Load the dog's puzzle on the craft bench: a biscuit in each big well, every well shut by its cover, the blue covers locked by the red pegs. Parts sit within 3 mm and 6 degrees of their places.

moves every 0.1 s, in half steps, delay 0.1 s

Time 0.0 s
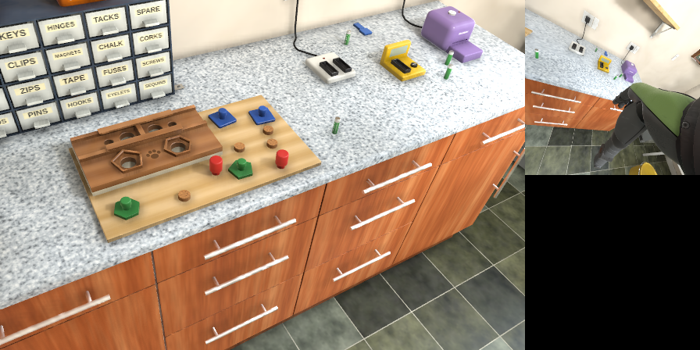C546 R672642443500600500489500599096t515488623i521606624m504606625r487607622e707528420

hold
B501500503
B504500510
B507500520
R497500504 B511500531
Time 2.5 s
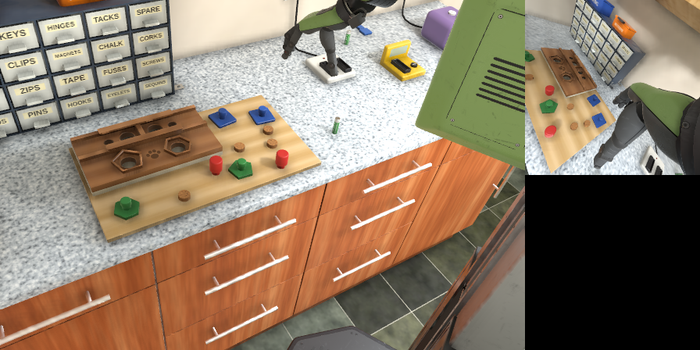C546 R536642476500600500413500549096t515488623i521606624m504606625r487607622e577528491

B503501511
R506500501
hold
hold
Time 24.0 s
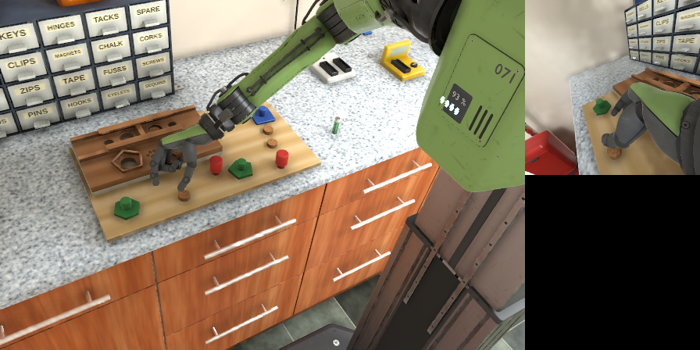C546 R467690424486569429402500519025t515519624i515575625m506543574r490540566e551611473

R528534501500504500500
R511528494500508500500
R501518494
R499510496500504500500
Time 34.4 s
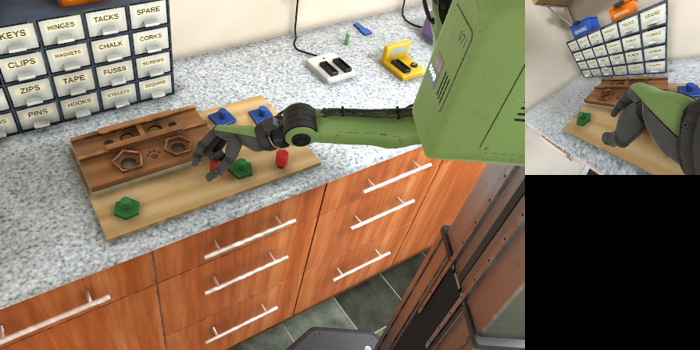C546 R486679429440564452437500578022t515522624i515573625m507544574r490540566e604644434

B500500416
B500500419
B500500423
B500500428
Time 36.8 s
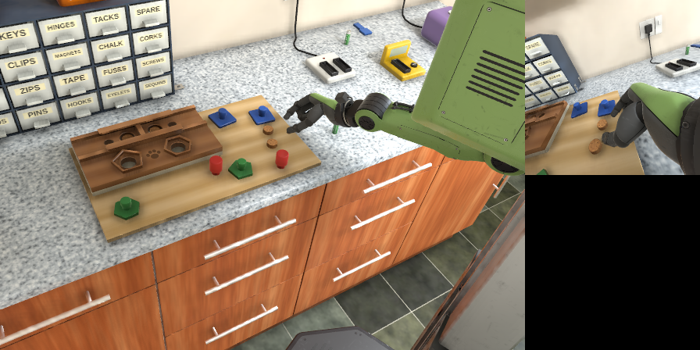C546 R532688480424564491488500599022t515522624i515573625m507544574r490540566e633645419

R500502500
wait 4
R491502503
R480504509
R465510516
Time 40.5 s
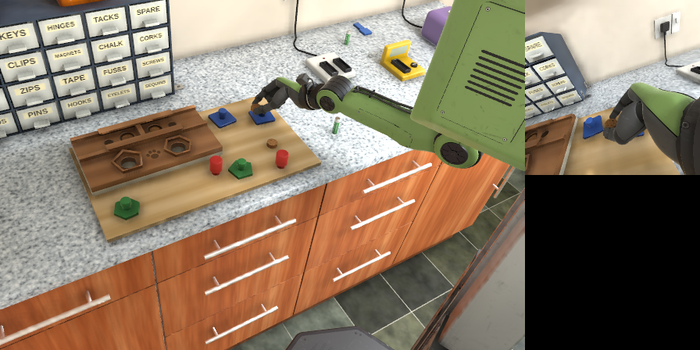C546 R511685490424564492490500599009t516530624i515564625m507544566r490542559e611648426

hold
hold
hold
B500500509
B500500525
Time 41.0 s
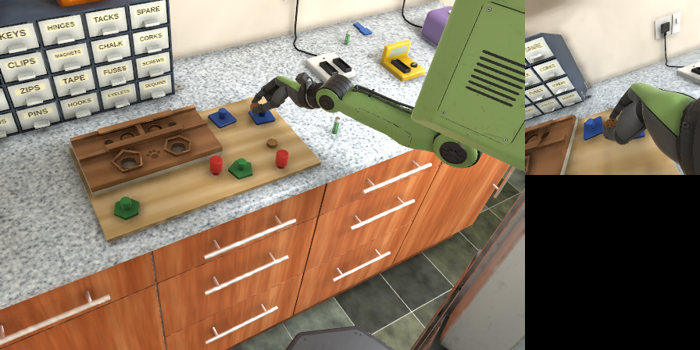C546 R511684490424564492490500599009t516530624i515564625m507544566r490542559e611648427

R498500498 B500500544
R496500497 B500500558
B500500566
R496500499 B500500569
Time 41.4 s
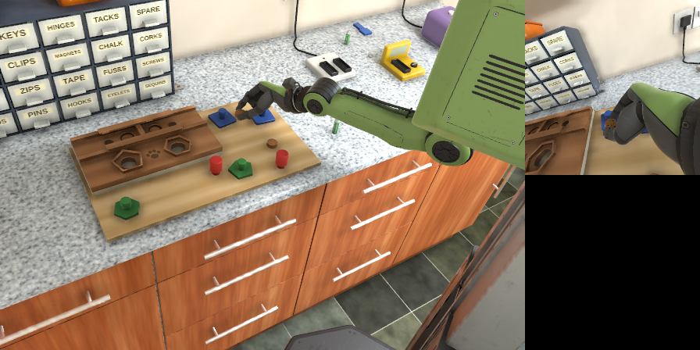C546 R497684477426564482476500597009t516530624i515564625m507544566r490542559e603649428

B500500566
B500500558
B500500545
R502500500 B500500527
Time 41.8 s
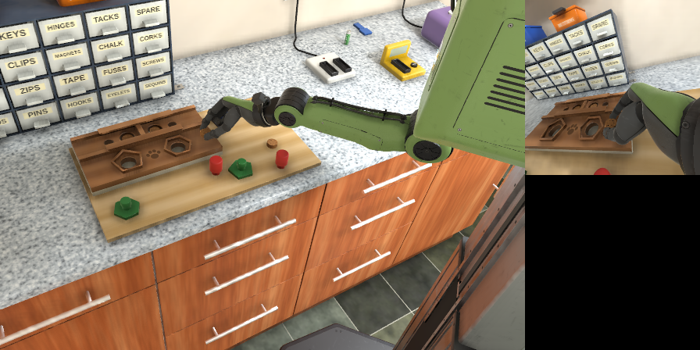C546 R479684458430564469459500591009t516530624i515564625m507544566r490542559e593649429

hold
R504498503
hold
hold
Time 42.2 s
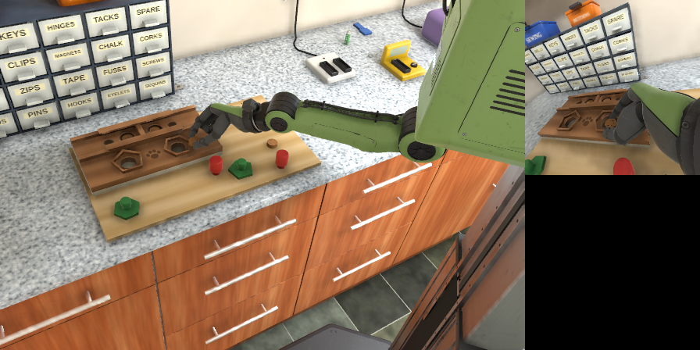C546 R477684454431564467457500590009t516530624i515564625m507544566r490542559e592648429

hold
hold
R487498502
R473496505
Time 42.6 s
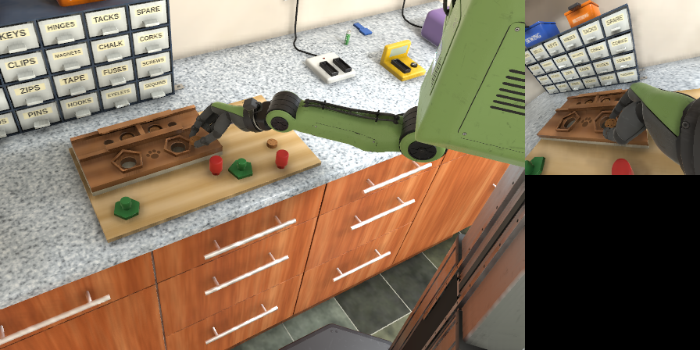C546 R477684455431564467457500590009t516530624i515564625m507544566r490542559e593648429

R454496510
R445502512
R456512508
R479520504
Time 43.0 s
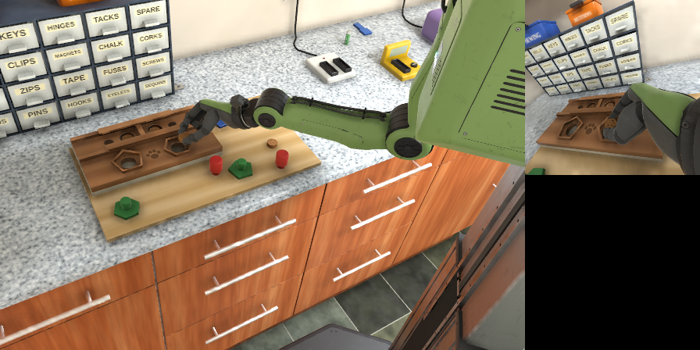C546 R469684456431564467457500590009t516530624i515564625m507544566r490542559e584648430

R495518503
R500508502
hold
R500502500
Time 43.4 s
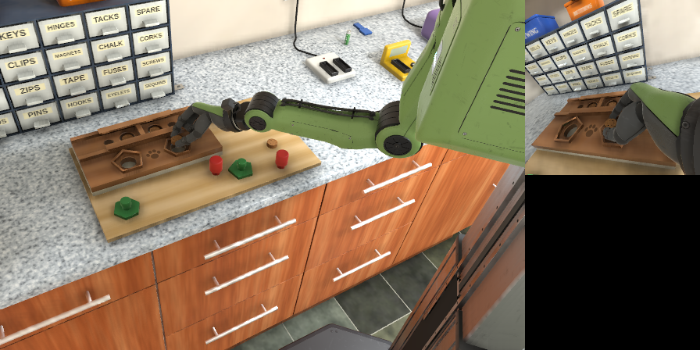C546 R466687457431564467457500590009t516530624i515564625m507544566r490542559e581648430

hold
hold
hold
R502504500
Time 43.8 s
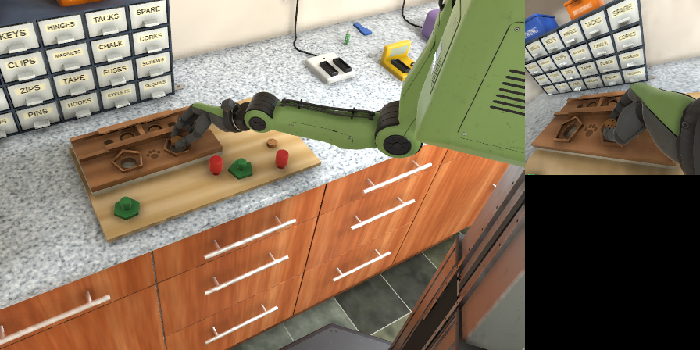C546 R466687457431564467457500590009t516530624i515564625m507544566r490542559e581648430

R502510502
R502510502
R502504502t500503499
R502502500t500501500i500499500
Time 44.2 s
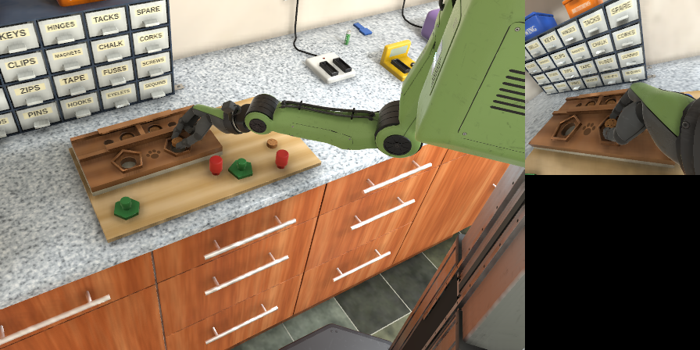C546 R467689457431564467457500590009t516530624i515564625m507544566r490542559e581648430

Rt500499500i500501500
Rt500498500i500502500
Rt500497500i500503500
Rt500496500i500504500
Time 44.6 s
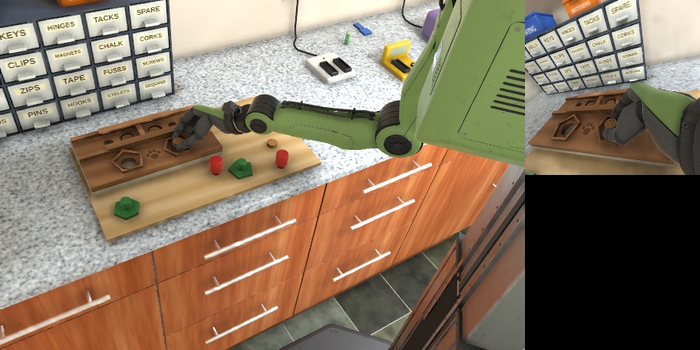C546 R467689457431564467457500590012t516528624i515566625m507544566r490542559e581648430

Rt500495500i500504500m500499503r500499503
Ri500504500m500498504r500499505
Rt499497500m499500506r500499505
Rr500499504
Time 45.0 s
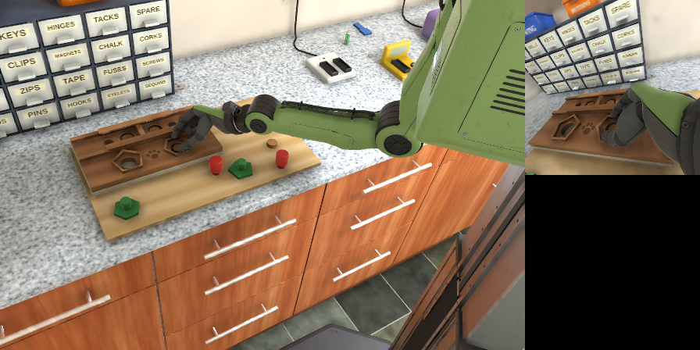C546 R467689457431564467457500590019t516523624i515571625m507543570r490541562e581648430

R500498500t499496500i500504500m500500502
R504488503m500500502r500500502
R511476506500502500500i500504500
R528470513i500501500
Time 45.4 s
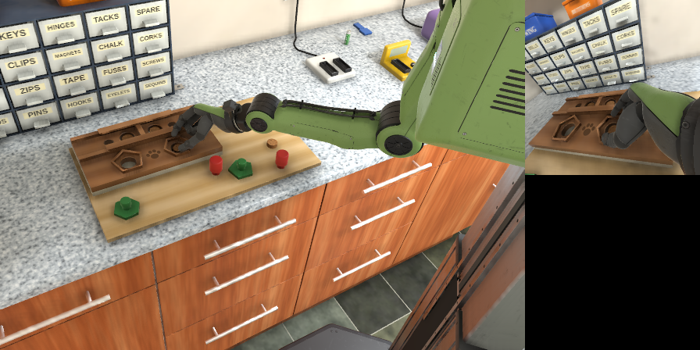C546 R467688458431564467457500590024t515520624i515574625m506543574r490540566e581648430

R547472523500504500500
R571484535500506500500
R586496542500508500500
R593510545500506500500
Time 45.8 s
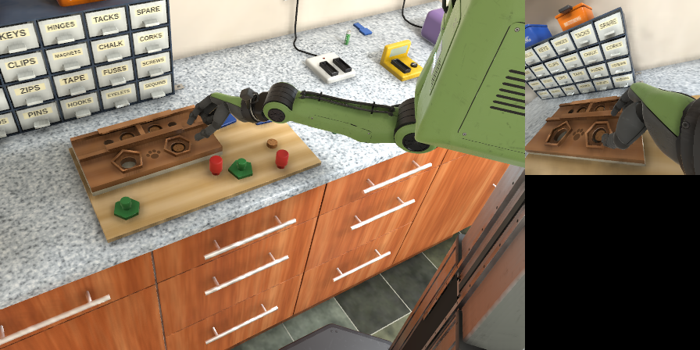C546 R479683463430565470461500592025t515519624i515575625m506543574r490540566e591648434

R593514547500504502500
R591518547
R589518547500500500500
R582516543
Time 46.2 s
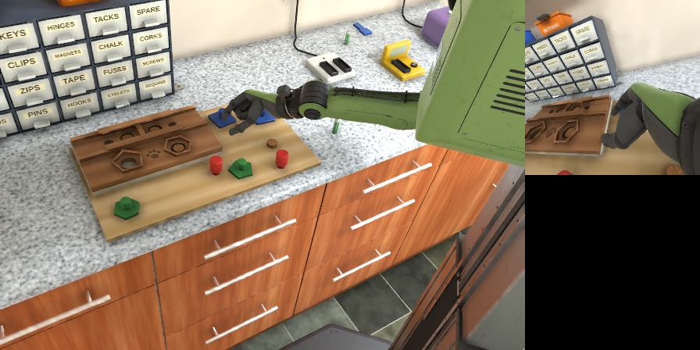C546 R498686473429564472463500593025t515519624i515575625m506543574r490540566e610643444

R568514539500498500500
R548510527500496500500
R531506518
R517504509
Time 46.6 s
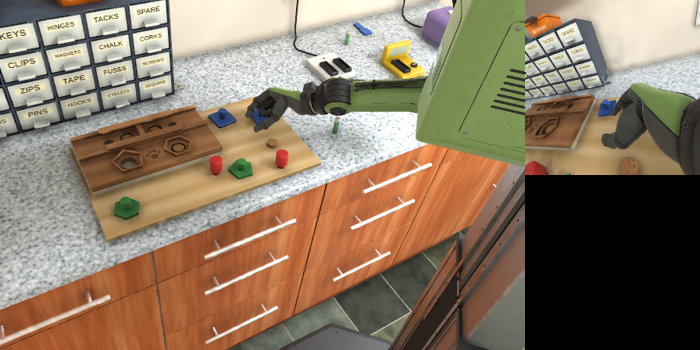C546 R511688480429564470461500592025t515519624i515575625m506543574r490540566e621636454

hold
R502502500
R500500500
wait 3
R511500494500496500500
R525502486500494500500
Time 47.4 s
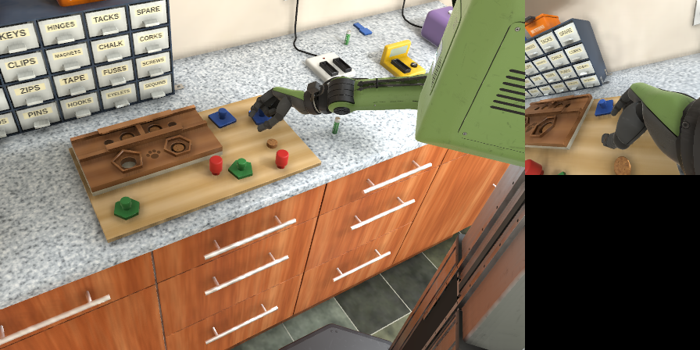C546 R512689481430564470461500592025t515519624i515575625m506543574r490540566e623634455

R541506477500490500500
R550512470500488500500
R546524468500490500500
R532532471
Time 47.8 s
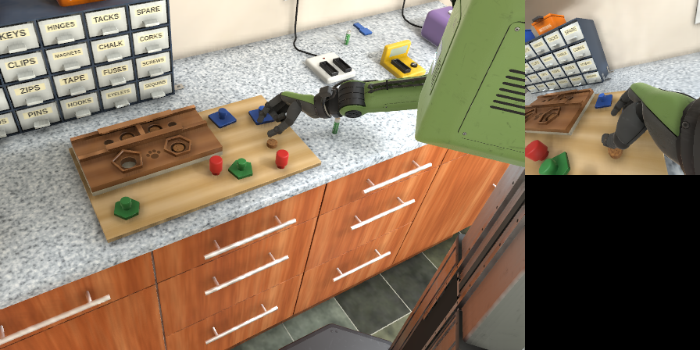C546 R520690476432564465455500589025t515519624i515575625m506543574r490540566e629631455

R514534480
R500528488500502500500
R497518495
R498508498
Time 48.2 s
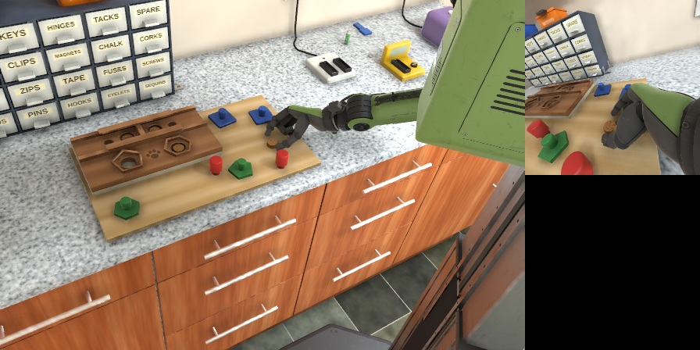C546 R523697472432564464454500589025t515519624i515575625m506543574r490540566e630633450

hold
R500502500t500504500i500497500
Rt499511500i500489500
hold
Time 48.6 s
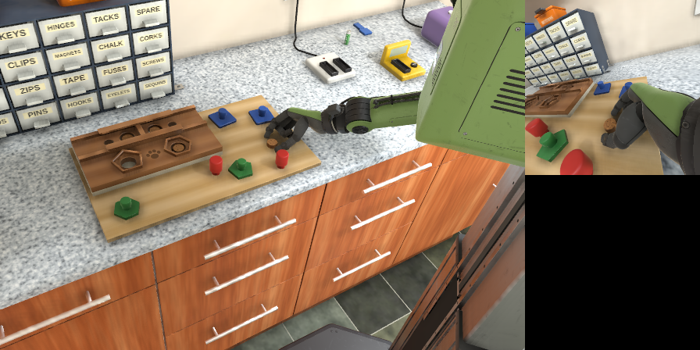C546 R523698472432564465454500589025t516520624i515575625m506543574r490540566e630633449

Rt499507500i500492500
Rt499503499i500496499m500500499r500500499
Rt500507498i501493498m500500497r500500497
Rt500510497i501490497
Rm500500497r500500497
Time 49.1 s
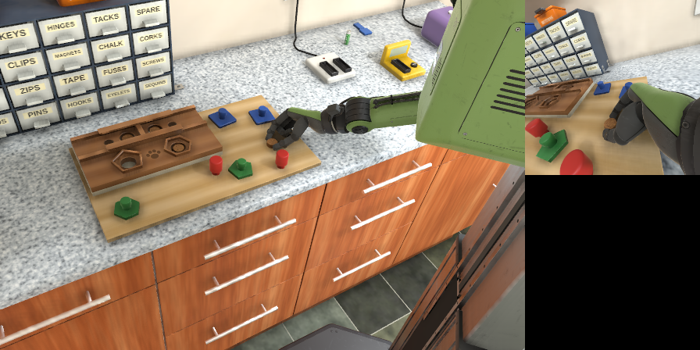C546 R523698472432564465454500589011t516528624i516565625m506543573r490540565e629634449

Rt499506499i500495499m500500497r500500497
Rt499502500i500498500m500500497
Rt499503500i500497500m500500497r500500497
R500498500t500505499i501495499m500500497r500501498
R500486500500498500500t500506498i501494498m500500497r500501498
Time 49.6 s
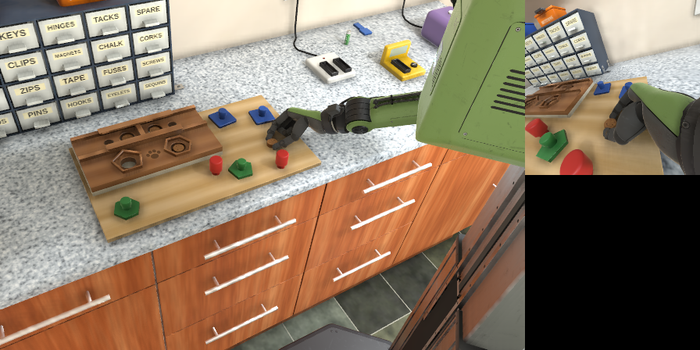C546 R523698472432564465454500589010t516530624i516564625m506544568r490540560e629634449

R496468497t500505499i501495499m500500497r500501498
R481448493502496500500t500502499i500498499m500501499r500501498
R462438485504498503500r500501500
R435446476501504504500t500504499i500496499m500500501r500500501
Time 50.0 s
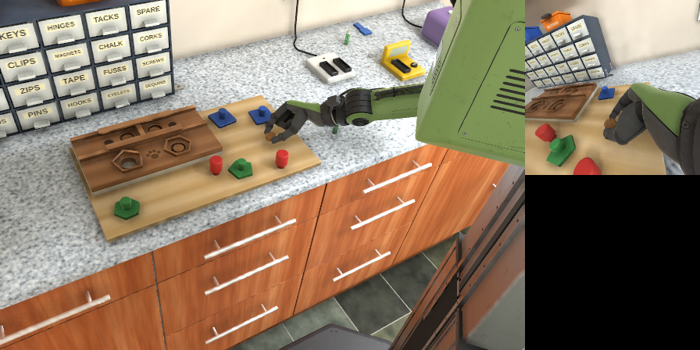C546 R521690471433565464452499588010t516530624i516564625m506544565r490542557e631631452

R411460466499510506500m500500501
R395478461499510506500
R390488458497508504500
R390496458496506499500
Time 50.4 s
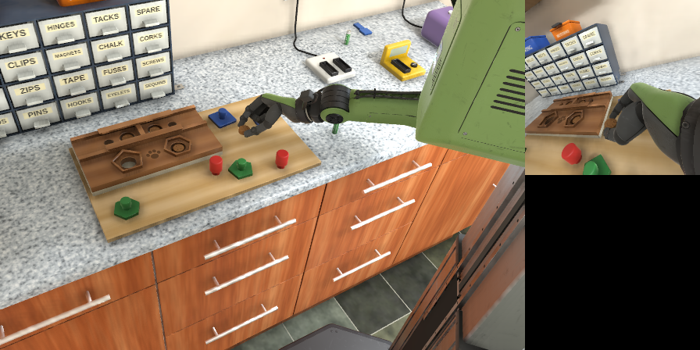C546 R502683464428562468458498591009t516530624i515564625m506544566r490542559e621640444

R391498460i500495499m500500501
R393500460499498496500t501506499i501494498m500500499
R391500460501494496500t501507499i501493498r500501499
R389498460501492496500t501508498i501492498m500501498r500501498
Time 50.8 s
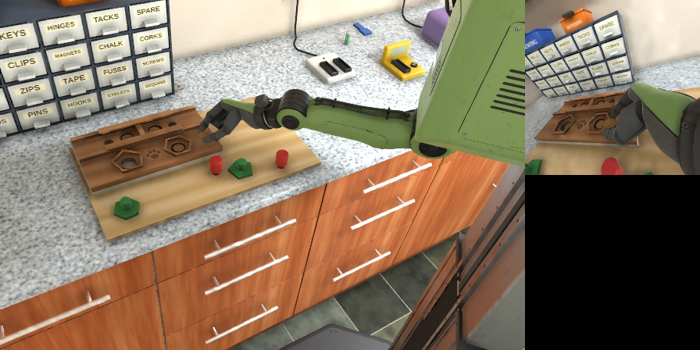C546 R480683456429562467458500591009t516530624i515564625m506544565r490542559e598648431

R391498460501490496500t501509498i501491498m500501498
R391500460500490498500
R393500462502488498500t500510498i501490498r500500499
R400504466502490500500
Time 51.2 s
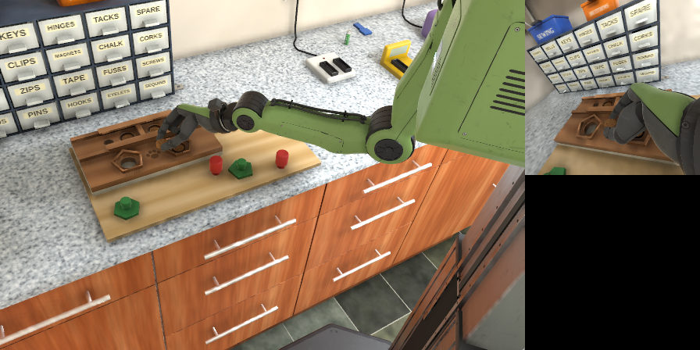C546 R457683447433564463452501588008t516531624i515563625m507545563r490543557e575647425

R414510470500492502500
R443520480500494500500t501510497i502489497
R473522491
R494518499
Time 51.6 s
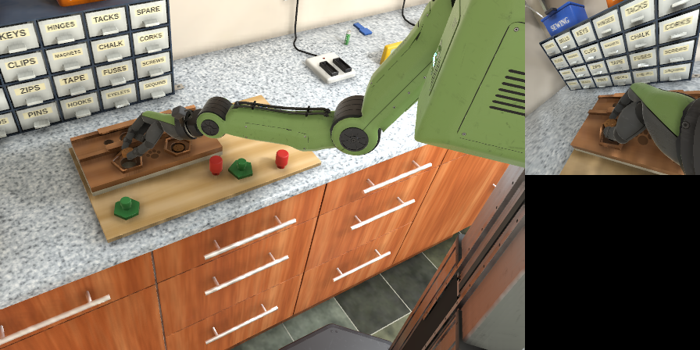C546 R441686442435564460447500585007t516532624i515563625m507545563r490543556e557642424

R502510500t501506499i501493498
Rt500503499i500496498m500500501r500500501
Ri500496499m500499502r500500502
Rm500499503r500499502
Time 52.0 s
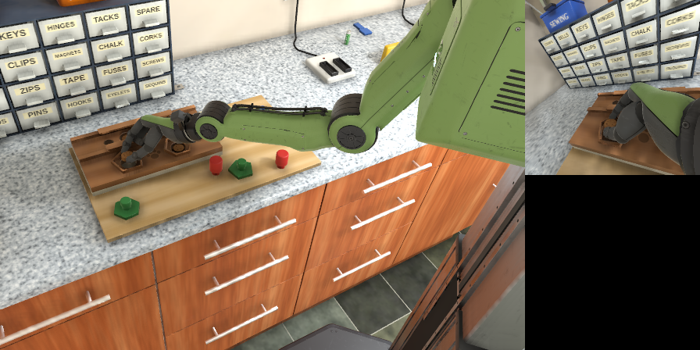C546 R441688442435564460447500585008t516531624i515563625m507545564r490543557e556641424

Rr500499502
hold
R500500500
hold
hold
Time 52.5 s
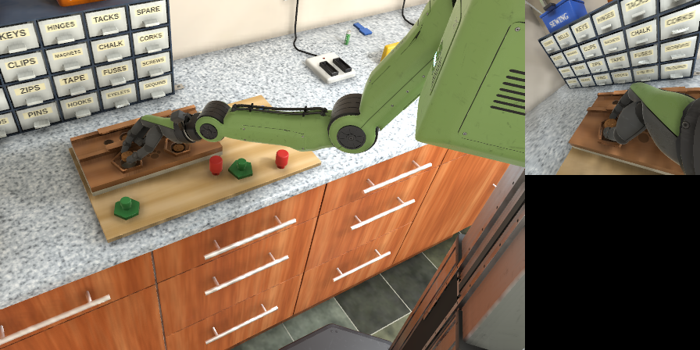C546 R441688442435564460447500585008t516531624i515564625m507544566r490542559e556641424

R498504500
R500508500
R500508502
R500506502t501503500i501496499m500500501
Rt500501500i500499500
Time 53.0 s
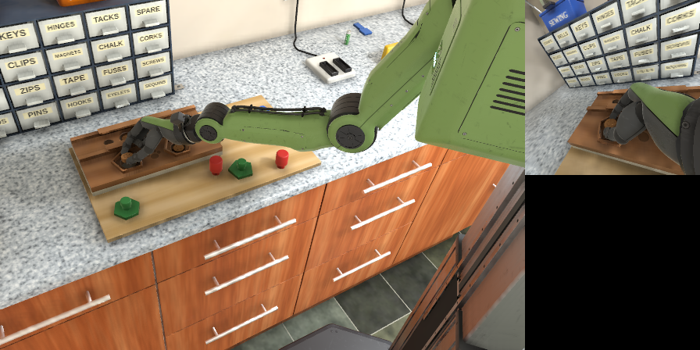C546 R441689442435564460447500585008t516531624i515564625m507544566r490542559e555641424

Rt500499500i500501500m500500499
Rt500498500i500502500m500500499
Rt500497500i500503500
Rt500496500i500504500
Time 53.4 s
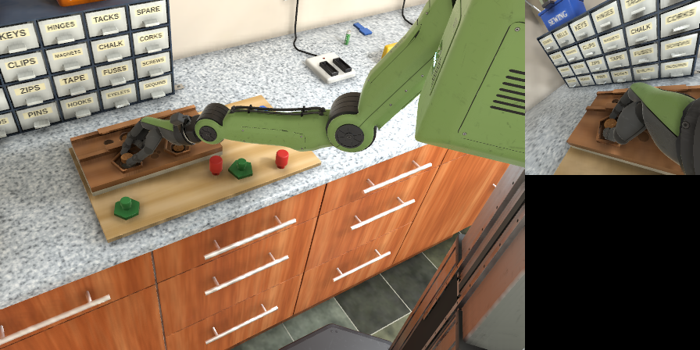C546 R441689442435564460447500585011t516529624i515566626m507544566r490542559e555641425

Rt500494500i500506500m500500502r500499503
Ri500504500r500499505
Rm500500506r500499505
Rm500500506r500500504
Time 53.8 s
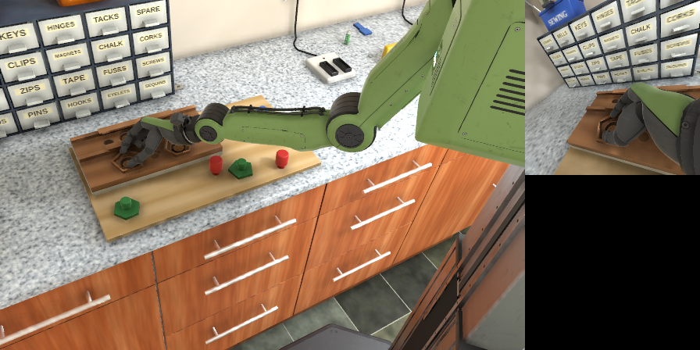C546 R441689442435564460447500585019t516524624i515571626m507544567r490541562e555641425

R502498500t499498500m500500506
R506490501t499497500m500500502
R515480507500502500500t499498500m499500501
R537474523500504500500
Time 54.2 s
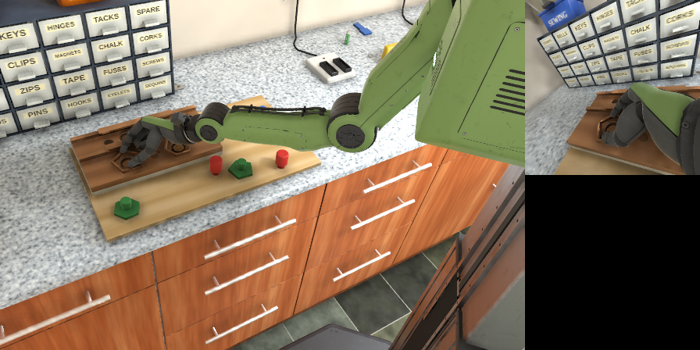C546 R441689442435564460447500585021t515522624i515572626m507544574r490541565e556641424

R557474535500508500500m500500501
R555482532500508500500t500501500
R540488524
R522496514500504500500
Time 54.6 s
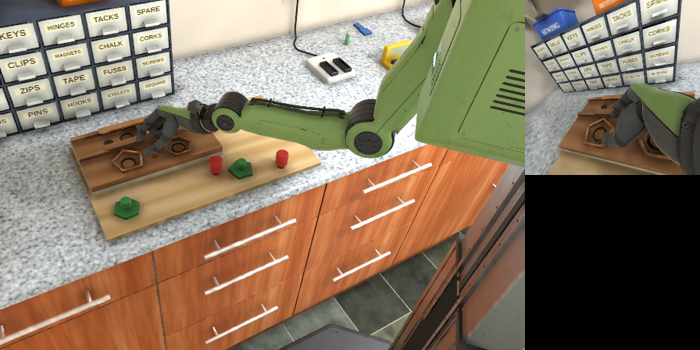C546 R451684448433564463451500587022t515521624i515572626m506543574r490541566e566645426

hold
R502500500
hold
hold
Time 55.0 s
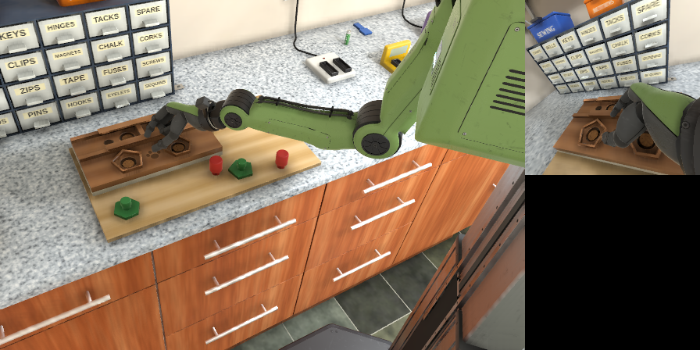C546 R453683450433564464452500588021t515522624i515572626m507543574r490541566e569646426

R500500500
hold
hold
hold
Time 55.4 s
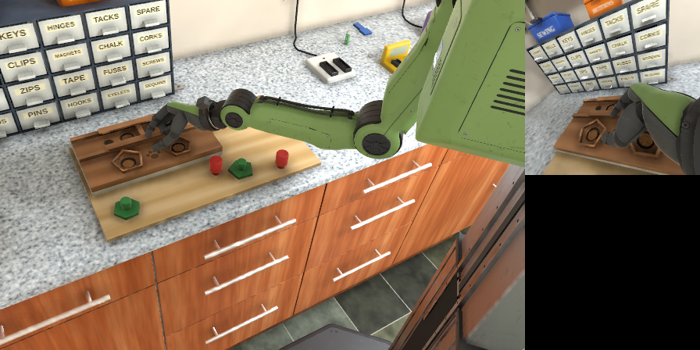C546 R454683450433564464452500588021t515522624i515572626m507543574r490541566e569646426

hold
R516500503
R536500504500502500500
R565500510500504502500
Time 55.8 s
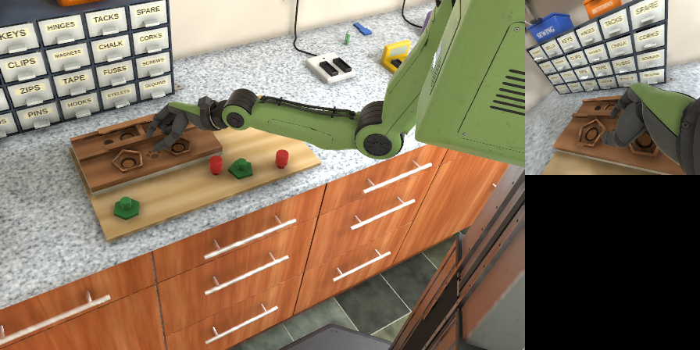C546 R456683450433564464453500588021t515522624i515572626m507543574r490541566e570646426

R589500514497506504500
R607502517497508504500
R613500518497508506500
R609500516
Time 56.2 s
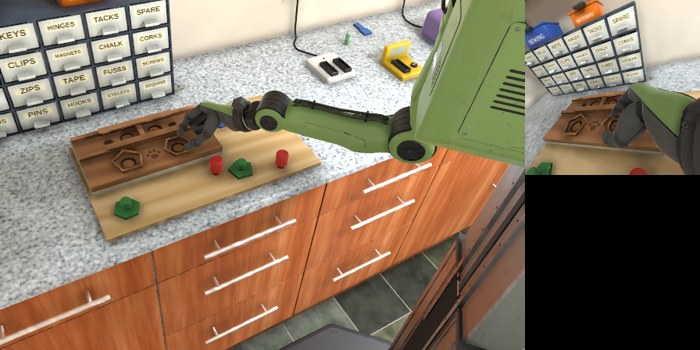C546 R474683454430563466457500590021t515522624i515572626m507543574r490541566e587649427

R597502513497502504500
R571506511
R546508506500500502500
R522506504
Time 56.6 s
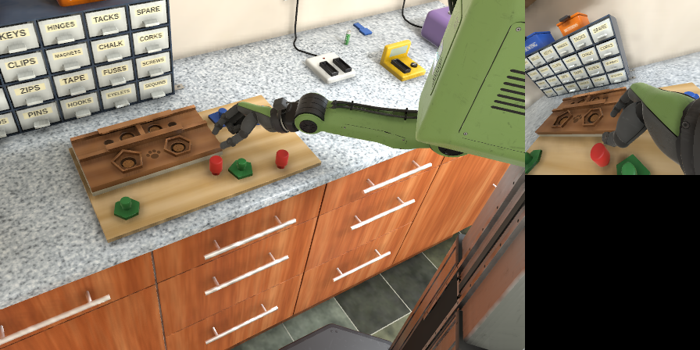C546 R492683456428561467459500591021t515522624i515572626m507543574r490541566e607646432

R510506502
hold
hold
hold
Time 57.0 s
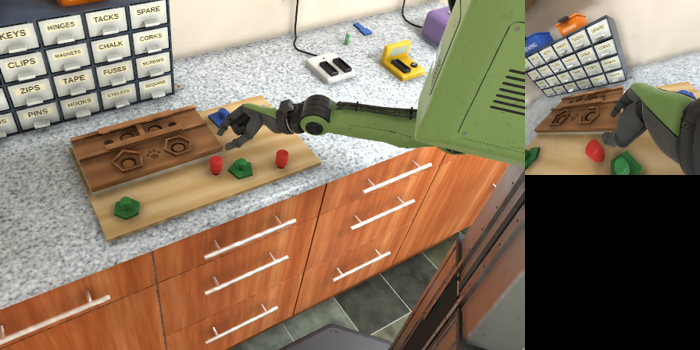C546 R494684457427560467458500591021t515522624i515572626m507543574r490541566e611646433

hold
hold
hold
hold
